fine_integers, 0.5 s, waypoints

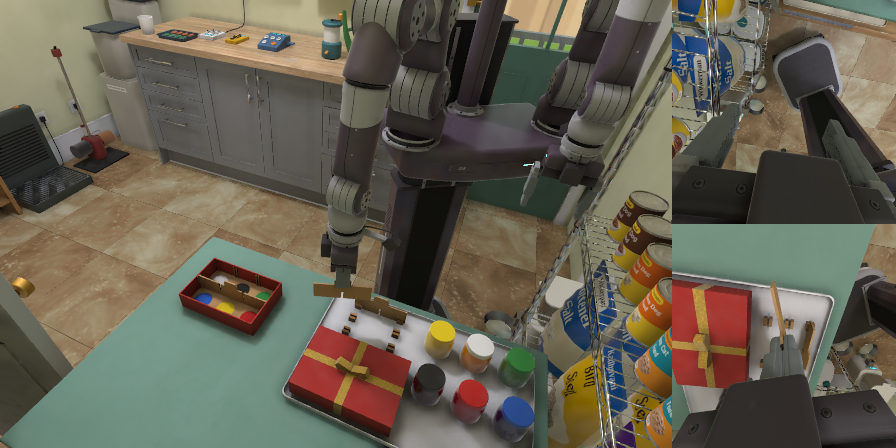R 275 -379 142, 0 1 -100, -96 26 0, 2. L 253 68 277, -1 0 -100, -56 -83 0, 94. Base. Camera 794 -519 738, -75 17 -64, 19 98 4
27457,-37924,14164,-19044,24934,135,203,25263,6753,27701,-30031,9206,125,9400,0,0,0

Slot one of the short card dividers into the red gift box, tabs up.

21584,-51068,14123,-25308,18540,152,3,25242,6763,27703,-30023,9207,129,9400,-4,10,2
